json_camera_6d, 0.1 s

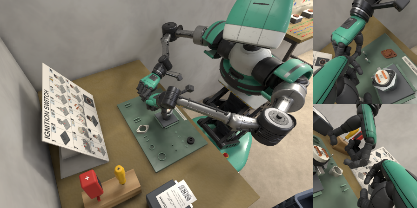R -60 -15 896, -45 84 31, -30 18 -94, 3, tips 18 34 107, 18 60 108, 7 44 74, -10 40 66, -21 39 59. L 15 34 850, 4 65 76, 53 63 -57, 28, tips 16 -17 107, 16 -77 108, 7 -43 74, -10 -40 66, -21 -39 60. Base. Camera 745, 0 -67 -74
{"right": {"position": [-0.060, -0.015, 0.896], "rotation": [0.841, 0.512, -0.173, -0.303, 0.181, -0.936], "gripper": 0.003, "thumb": [0.018, 0.034, 0.107], "index": [0.018, 0.060, 0.108], "middle": [0.007, 0.044, 0.074], "ring": [-0.010, 0.040, 0.066], "little": [-0.021, 0.039, 0.059]}, "left": {"position": [0.015, 0.034, 0.850], "rotation": [0.846, -0.424, 0.325, 0.532, 0.627, -0.568], "gripper": 0.028, "thumb": [0.016, -0.017, 0.107], "index": [0.016, -0.077, 0.108], "middle": [0.007, -0.043, 0.074], "ring": [-0.010, -0.040, 0.066], "little": [-0.021, -0.039, 0.060]}, "base": [0.000, 0.000, 0.000]}

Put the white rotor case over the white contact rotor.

{"right": {"position": [-0.061, -0.015, 0.896], "rotation": [0.841, 0.512, -0.173, -0.303, 0.182, -0.936], "gripper": 0.002, "thumb": [0.018, 0.034, 0.107], "index": [0.018, 0.060, 0.108], "middle": [0.007, 0.043, 0.074], "ring": [-0.010, 0.040, 0.066], "little": [-0.022, 0.039, 0.059]}, "left": {"position": [-0.026, 0.071, 0.853], "rotation": [0.846, -0.383, 0.371, 0.533, 0.625, -0.570], "gripper": 0.027, "thumb": [0.016, -0.017, 0.107], "index": [0.016, -0.076, 0.108], "middle": [0.007, -0.043, 0.074], "ring": [-0.010, -0.040, 0.065], "little": [-0.021, -0.039, 0.060]}, "base": [0.000, 0.000, 0.000]}
